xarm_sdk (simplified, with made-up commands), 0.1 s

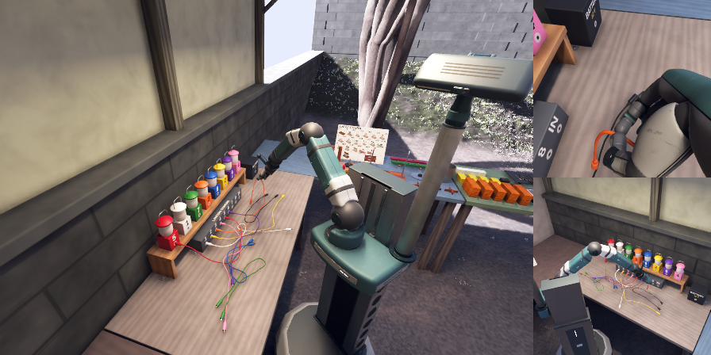R 32 -667 967, 54 -32 -78, -80 -47 -37, 0, tips 18 36 106, 19 49 108, 7 44 65. Base. Camera 709 447 1752, -47 -72 -51, -84 54 2
arm.set_servo_cartesian([32.1, -667.0, 967.4, -154.8, -31.0, -73.5])
arm.set_gripper_position(0)
arm.move_thumb(18.4, 36.1, 106.4)
arm.move_index(19.4, 49.5, 107.7)
arm.move_middle(6.9, 44.5, 64.7)
base.move(0.0, 0.0, 0.0)

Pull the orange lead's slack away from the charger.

arm.set_servo_cartesian([32.1, -667.0, 967.4, -154.9, -30.9, -73.5])
arm.move_thumb(18.4, 40.3, 104.3)
arm.move_index(20.5, 45.3, 105.5)
arm.move_middle(6.8, 44.6, 64.9)
